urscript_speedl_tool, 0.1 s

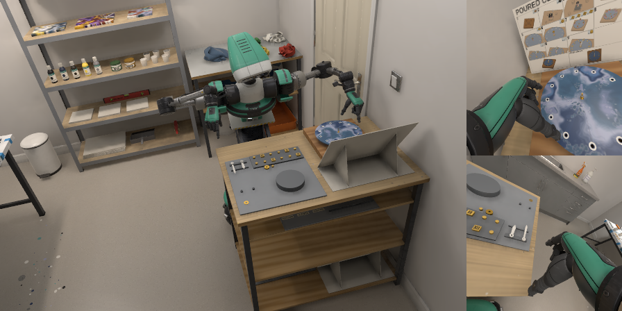R -206 1083 1721, 11 99 1, -12 2 -99, 70, tips 15 -12 123, 16 102 125, 6 44 74, -10 40 66, -22 39 60. L 516 1127 1795, -22 96 -17, -59 1 81, 71, tips 15 12 123, 15 -106 124, 6 -43 74, -10 -40 66, -21 -40 59. Base. Camera 1246, -7 59 81, 99 12 0

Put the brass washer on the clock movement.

speedl(in_tool([0.000, 0.000, 0.000, 0.00, 0.00, 0.00]), a=5) # right
rq_move(70) # right
set_thumb([0.000, 0.000, 0.000]) # right
set_index([0.000, 0.000, 0.000]) # right
set_middle([0.000, 0.000, 0.000]) # right
set_ring([0.000, 0.000, 0.000]) # right
set_little([0.000, 0.000, 0.000]) # right
speedl(in_tool([0.000, 0.000, 0.000, 0.00, 0.00, 0.00]), a=5) # left
rq_move(66) # left
set_thumb([0.000, 0.000, 0.000]) # left
set_index([0.000, 0.000, 0.000]) # left
set_middle([0.000, 0.000, 0.000]) # left
set_ring([0.000, 0.000, 0.000]) # left
set_little([0.000, 0.000, 0.000]) # left
set_base([0.003, -0.106, -0.39])
